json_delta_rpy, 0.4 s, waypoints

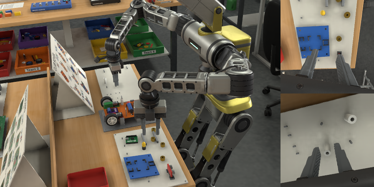R 410 -294 29, 0 0 -100, -8 -100 0, 29. L 436 317 150, 0 0 -100, -94 34 0, 38. Base. Camera 769 1293 948, -25 -81 -53, -95 32 -5

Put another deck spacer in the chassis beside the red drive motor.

{"right": {"position": {"x": -0.1, "y": -0.8, "z": -0.1}, "rotation": {"roll": 0.0, "pitch": 0.0, "yaw": -0.1}, "grip": 0.00}, "left": {"position": {"x": -0.1, "y": -0.1, "z": 0.2}}, "base": {"forward": -0.1, "left": -0.1, "turn_left": 0.0}}
